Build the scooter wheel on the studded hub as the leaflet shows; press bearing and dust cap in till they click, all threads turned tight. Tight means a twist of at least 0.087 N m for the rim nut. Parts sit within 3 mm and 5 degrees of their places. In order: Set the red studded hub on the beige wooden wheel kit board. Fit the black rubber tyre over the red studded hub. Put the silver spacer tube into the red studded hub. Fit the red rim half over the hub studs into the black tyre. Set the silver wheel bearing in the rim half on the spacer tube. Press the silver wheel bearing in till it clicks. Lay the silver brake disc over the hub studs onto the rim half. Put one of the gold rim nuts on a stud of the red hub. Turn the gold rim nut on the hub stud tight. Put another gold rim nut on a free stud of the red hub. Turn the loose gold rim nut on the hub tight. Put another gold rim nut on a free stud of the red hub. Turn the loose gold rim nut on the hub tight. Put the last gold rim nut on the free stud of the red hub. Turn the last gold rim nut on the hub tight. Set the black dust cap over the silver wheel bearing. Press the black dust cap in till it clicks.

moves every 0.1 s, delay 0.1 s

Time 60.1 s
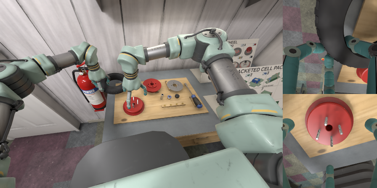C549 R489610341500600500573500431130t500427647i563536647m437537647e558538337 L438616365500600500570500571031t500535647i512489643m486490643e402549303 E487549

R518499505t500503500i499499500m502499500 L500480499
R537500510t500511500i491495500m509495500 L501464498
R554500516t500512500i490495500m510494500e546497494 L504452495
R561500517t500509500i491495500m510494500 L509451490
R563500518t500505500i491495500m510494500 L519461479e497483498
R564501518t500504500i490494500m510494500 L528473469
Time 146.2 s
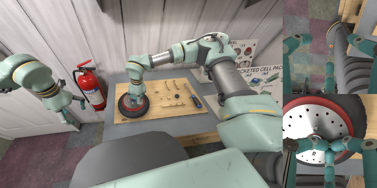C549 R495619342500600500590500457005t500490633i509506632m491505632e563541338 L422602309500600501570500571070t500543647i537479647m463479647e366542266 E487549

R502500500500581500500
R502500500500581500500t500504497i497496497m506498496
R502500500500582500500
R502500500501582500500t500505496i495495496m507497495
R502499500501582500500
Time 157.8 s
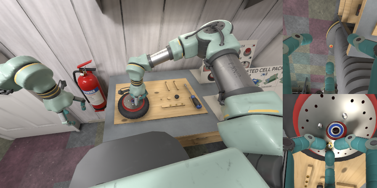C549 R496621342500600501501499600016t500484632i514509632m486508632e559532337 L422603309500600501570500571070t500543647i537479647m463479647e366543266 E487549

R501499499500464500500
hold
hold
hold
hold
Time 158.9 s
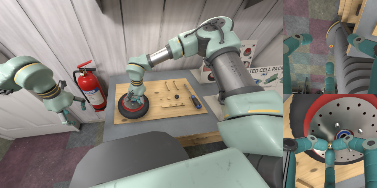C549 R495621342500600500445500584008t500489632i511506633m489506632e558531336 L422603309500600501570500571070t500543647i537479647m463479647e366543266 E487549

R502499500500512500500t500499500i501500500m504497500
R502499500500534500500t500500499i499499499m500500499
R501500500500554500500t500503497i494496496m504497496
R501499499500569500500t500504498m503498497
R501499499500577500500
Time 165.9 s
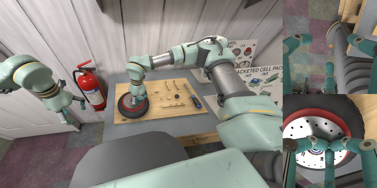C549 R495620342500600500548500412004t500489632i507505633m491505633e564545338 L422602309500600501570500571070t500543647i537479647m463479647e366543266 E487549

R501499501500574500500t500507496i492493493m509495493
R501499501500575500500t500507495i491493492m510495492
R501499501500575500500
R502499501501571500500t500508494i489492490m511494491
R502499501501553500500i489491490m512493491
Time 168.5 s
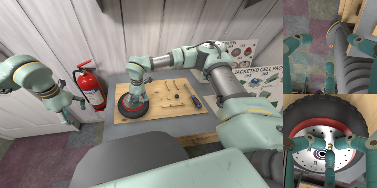C549 R495620342500600500510500401016t500484632i514509633m486508633e564547338 L422602309500600501570500571070t500543647i537479647m463479647e366543266 E487549

R501499499500493500500t500505501m505497500
R501499499500490500500t500505500i495497500
R501499499500491500500t500505500i495497500m505497500
R502499499500499500500t500505500i495497500m500500499
R502499499500511500500t500500499i497498499
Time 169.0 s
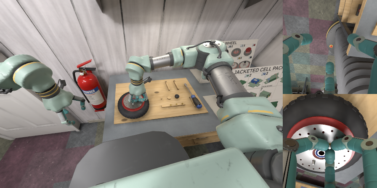C549 R495620342500600500518500402005t500490633i509505633m490506634e564547338 L422602309500600501570500571070t500543647i537479647m463479647e366543266 E487549

R502500499500528500500t500503497i495497495m506496495
R501500499500542500500
R501499499500552500500t500505497i495497495m508496496e501511501
R501499500500557500500i494496496m508496496
R501499500500559500500t500506497i493496495m509495495
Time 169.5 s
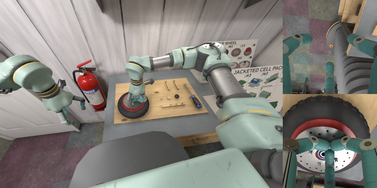C549 R495621342500600500478500402004t500490633i508505633m490506633e565550338 L422603309500600500570500571070t500543647i537479647m463479647e366543266 E487549

R501500500501557500500t500506496i492495494m509495494
R502500500501543500500i491494493m510494493
Rt500507495i490494492m511494493
Rm511493492
Rt500508494i489493491m512493491
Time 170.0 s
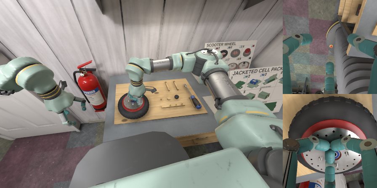C549 R495622343501600500429501429004t500491633i508505633m490506633e565554339 L422604309500600501570500571070t500543647i537479647m463479647e366544267 E487549

Ri488493490m513493491
Rt500509493m513492490
R501500499i487492489m514492489
hold
R501500499500501500500t500508494i489493491m512493491
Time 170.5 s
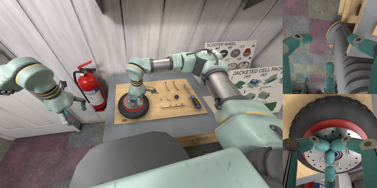C549 R496622343501600501426501432004t500491633i508505633m490506633e565555338 L422604309500600501570500571070t500543647i537479647m463479647e366544266 E487549

R501500499500505500500t500503498i496498497m504498497
R501500499500509500500t500499500i501500500m499500500
R501500499500504500500t500498500i502501500m498501500
R501500499500492500500t500496500i503502500m497502500
R501499499500469500500t500495500i504503500m496503500
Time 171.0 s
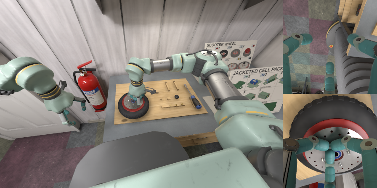C549 R496622343501600501422501437006t500489633i509505633m489506633e565555338 L422604309500600501570500571070t500543647i537479647m463479647e366544266 E487549

R501498498500448500500t500495500i505503500
R501498498500432500500m498501500
R501498498499428500500i502501500
R501498499499444500500
R501499499500465500500
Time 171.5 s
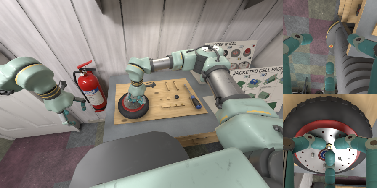C549 R496622342501600500480500402016t500484633i514509633m486508633e565551338 L422604309500600501570500571070t500543647i537479647m463479647e366544266 E487549

Ri500499500
hold
hold
hold
R501498500500496500500t500504500i496498500m504497500
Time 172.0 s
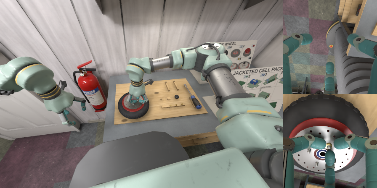C549 R496622342500600501501501400016t500484633i514508633m486508633e564549338 L422604309500600501570500571070t500543647i537479647m463479647e366544266 E487549

R501498500500492500500t500505500i495498500m505497500
R501498500500490500500t500505500i495497500
R501499499500491500500t500505500i495497500m505497500
R501499499500499500500t500505500i495497500m505497500
R501499498500511500500t500500499i495497499m501500499
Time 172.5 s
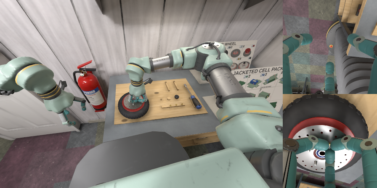C549 R495622343500600501510501401004t500489633i508505633m491505634e564548338 L422604309500600501570500571070t500543647i537479647m463479647e366544266 E487549

R502500498500527500500t500504496i494496494m507496494
R502501499500542501500t500512490i484491485m516491485
R501500499500552501500t500519484i478488476m523487476
R501500499500557501500t500516488i481489481m520488481
R501500499500559500500t500517486i479488478m522487478
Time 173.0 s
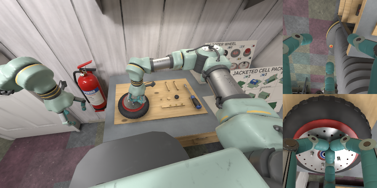C549 R495622342500600501470501405004t500490633i508505633m491505633e565551338 L422604309500600501570500571070t500543647i537479647m463479647e366544266 E487549

R501500499500557500500t500519484i477486475m524486475
R501500499500543500500t500521482i475485472m526485472
hold
R502499499500512500500
Ri475485471
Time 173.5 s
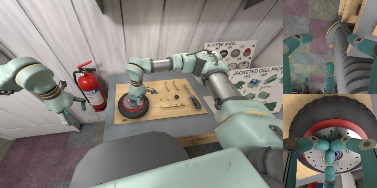C549 R495622342500600501422501437004t500490633i508505633m491506633e565555338 L422604309500600501570500571070t500543647i537479647m463479647e366544266 E487549

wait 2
Rt500516487i480488479m521487480
Rt500506496i492495494m508495494
Rt500499500i501500500m499500500
R501500500t500498500i502501500m498501500
Rt500496500i503502500m497502500
Rt500495500i504503500m496503500
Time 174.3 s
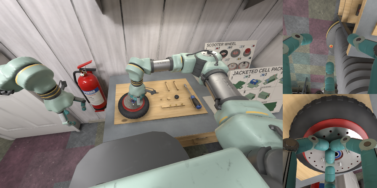C549 R496622342500600500421501439005t500489633i508505633m490506633e565556338 L422604309500600501570500571070t500543647i537479647m463479647e366544266 E487549

Rt500493500i508505500m494503500
Ri506503499
Rm497501499
hold
Rt500500499
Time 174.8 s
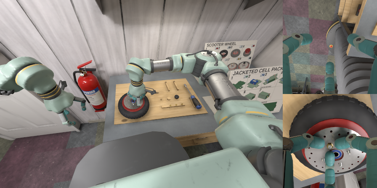C549 R496622343500600500421501439021t500481633i516509632m484509633e565556338 L422604309500600501570500571070t500543647i537479647m463479647e366544266 E487549

hold
R501497499
R501491499
R501483499
R501477499
R501475498
R501480498
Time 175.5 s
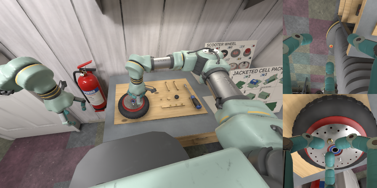C549 R496618343500600500421500439021t500481632i516509632m484509632e565554338 L422604309500600501570500571070t500543647i537479647m463479647e366544266 E487549

hold
R501494499
hold
hold
hold
R501506499
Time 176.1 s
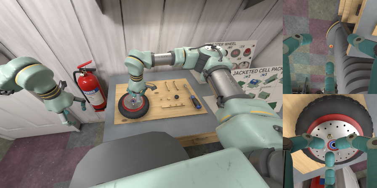C549 R496614342500600500421501439021t500481632i516509632m484509632e566551338 L422604309500600500570500571070t500543647i537479647m463479647e366544266 E487549

R501513500
R501518500
R501519500500500501500
R501516500
R501512500
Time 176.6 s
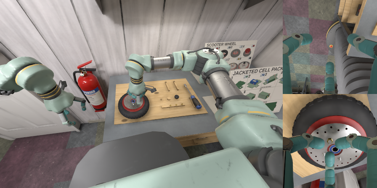C549 R495619343500600500421500439021t500481632i516509632m484509632e565553338 L422604309500600501570500571070t500543647i537479647m463479647e366544266 E487549

R501507499
hold
R501501499
hold
hold
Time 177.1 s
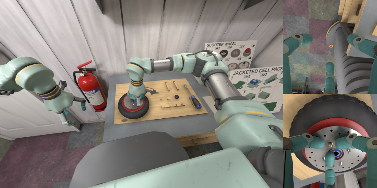C549 R495622343500600500421500439021t500481632i516509632m484509632e566556338 L422604309500600501570500571070t500543647i537479647m463479647e366544266 E487549

hold
Rt500504500i497498500m503498500
Rt500505500i496498500m504498500
Ri496498500m504498500
Rt500504500i496497500m504498500
Rt500504500i496497500m504498500
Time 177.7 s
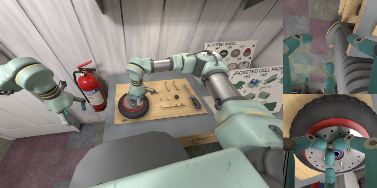C549 R495622343500600500421500439012t500486632i512507632m487507632e566556338 L422604309500600501570500571070t500543647i537479647m463479647e366544266 E487549

Rt500504500i496497500m504498500
Rt500504500i496498500m504498500
Rt500504500i500501500m504497500
Rt500499500i500500499m502499500
Rt500507494i489494491m510494491
Rt500514488i480488482m518489482
Rm518489482
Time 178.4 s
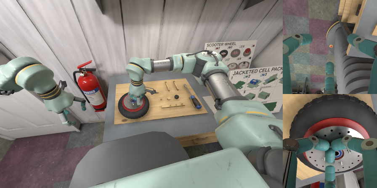C549 R495622343500600500421500439004t500490633i510505633m492505633e566556338 L422604309500600501570500571070t500543647i537479647m463479647e366544266 E487549

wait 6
R501499499500519500500
R501499499500535500500
R501499499500537500500
hold
hold
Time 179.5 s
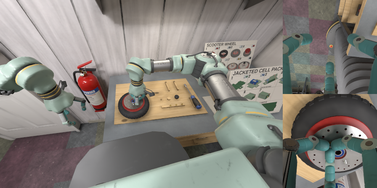C549 R495622343500600500407500463004t500490633i510505633m492505633e566558338 L422604309500600500570500571070t500543647i537479647m463479647e366544266 E487549

hold
hold
hold
R501499499500515500500
R501499499500529500500
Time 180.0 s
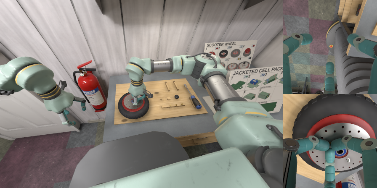C549 R495622343500600500405500469004t500490633i510505633m492505633e566559338 L422604309500600501570500571070t500543647i537479647m463479647e366544266 E487549

R501499499500543500500
R501499499500547501500
R501499499500537501500t500515488i479488480m519489481
R501499499500523500500i480489481m518490482
Rt500514489
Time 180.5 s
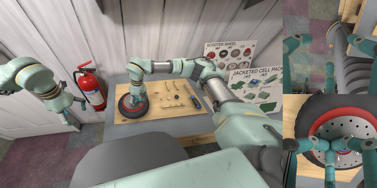C549 R495622343500600500401500517004t500490633i510505633m492505633e566563337 L422604309500600501570500571070t500543647i537479647m463479647e366544266 E487549

R500499499500504500500t500515488i479488480m519489481
Rt500517486i477487477m521488478
Rt500519484i475486474m523487475
R501499499500501500500t500515488i479488481m520489481
R500499499500506500500t500505496i492495494m507496494
R500499499500509500500t500499500i501500500m499500500
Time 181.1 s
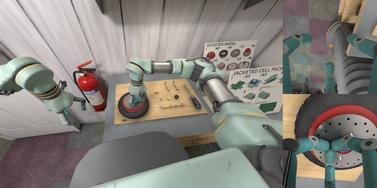C549 R495622343500600500403500523004t500490633i510505633m492505633e566563337 L422604309500600501570500571070t500543647i537479647m463479647e366544266 E487549

R500499499500505500500t500498500i502501500m498501500
R501499499500493500500t500496500i503502500m497502500
R501498499500470500500t500495500i504503500m496503500
R501498499500448500500m495503500
R502499499500432500500i503502500
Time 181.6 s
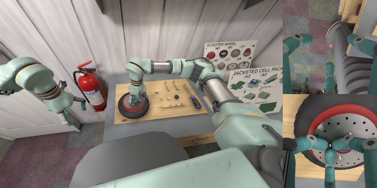C549 R495622343500600500402500521010t500486633i512507632m490506633e566563337 L422604309500600500570500571070t500543647i537479647m463479647e366544266 E487549

R501499499501427501500m498501500
R501499499500444501500
R501499499500465500500
Ri499500500
hold
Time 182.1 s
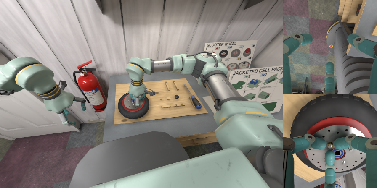C549 R495622343500600500415500447016t500484633i514508633m486508633e566557338 L422604309500600501570500571070t500543647i537479647m463479647e366544266 E487549

hold
hold
R501499499500496501500t500504500i497498500m504498500
R501499499500493501500t500505500i496497500m505497500
R501499499500490500500t500505500i496497500
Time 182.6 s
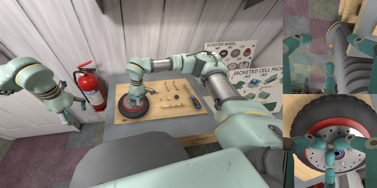C549 R495622343500600500419500442012t500486633i512508633m488507633e566556338 L422604309500600501570500571070t500543647i537479647m463479647e366544266 E487549

R501499499500491500500t500505500i496497500m505497500
R501498499500499500500t500505500i496497500m505497500
R501498499500511500500t500503500i500500499m505497500
R501499499500531500500t500507494i490494491m510494491
R501500499500549500500t500514487i481489481m518489480
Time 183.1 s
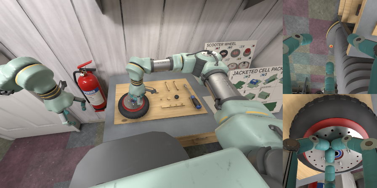C549 R495622343500600500422500438004t500490634i510506634m492505635e565556338 L422604309500600501570500571070t500543647i537479647m463479647e366544266 E487549

R501500499500563500500t500517485i478488479m520487477
R501499499500566500500t500515487i479489482m519489480
R501499499500551500500t500516486i479489481m520488479
Rt500518484i476487478m522487476
R501499498500515500500t500520481i474487474m523485472
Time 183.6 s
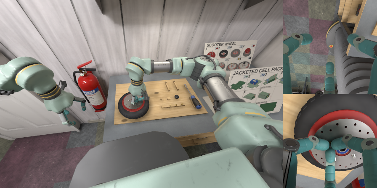C549 R495622343500600500400500502005t500490634i511505633m493506634e566562338 L422604309500600500570500571070t500543647i537479647m463479647e366544266 E487549

Rt500521481i472487473m524484471
hold
Rm523483471
hold
Rt500516486i477490481m519486479
R500499498500502500500t500506496i491496495m508494494
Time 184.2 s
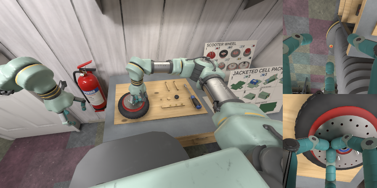C549 R496622343500600500401500515005t500490634i512504633m493506634e566563337 L422604309500600500570500571070t500543647i537479647m463479647e366544266 E487549

R500500498500504500500t500499500i501500500m499500500
R501500499500502500500t500498500i502501500m498501500
R501500499500495500500t500496500i503502500m497502500
R501499499500477500500t500495500i505503500m496503500
R501499499501458500500t500495499i503503500m494503499
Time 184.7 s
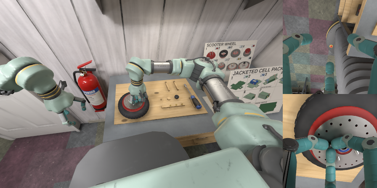C549 R495622343500600500401500515010t500487634i513505633m491507634e566563338 L422604309500600501570500571070t500543647i537479647m463479647e366544266 E487549

R501498499501443501500t500498499i501503500m496501499
R501499499500435501500i499501500
R501499499500432500500m499500500
R501499499500431500500
R501499500500431500500m500499500
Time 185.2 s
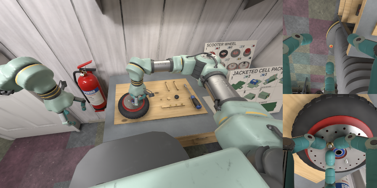C549 R495622343500600500412500453017t500484633i515508633m486509633e566558338 L422604309500600501570500571070t500543647i537479647m463479647e366544266 E487549

R501498499500434500500
R501498500500451500500
R501498499500470500500
R501499499
hold
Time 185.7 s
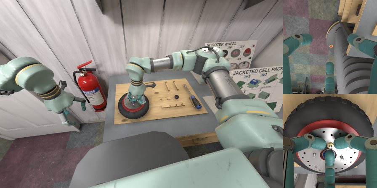C549 R495622343500600500468500405016t500484633i514508633m486508633e565552338 L422604309500600501570500571070t500543647i537479647m463479647e366544266 E487549

hold
hold
Rt500505500i496498500m504498500
Ri495498500m505497500
Rt500505500i495498500
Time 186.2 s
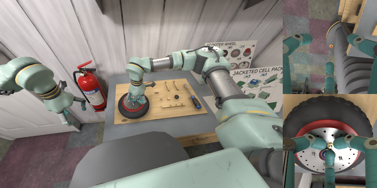C549 R495622343500600500472500404010t500487633i512506633m489506633e565552338 L422604309500600501570500571070t500543647i537479647m463479647e366544266 E487549

Rt500505499i495497499m505497499
Rt500505500i495497500m505497500
Rt500505500i499500500m501500500
Rt500507494i489494491m510494491
Rt500514487i480489480m520489480
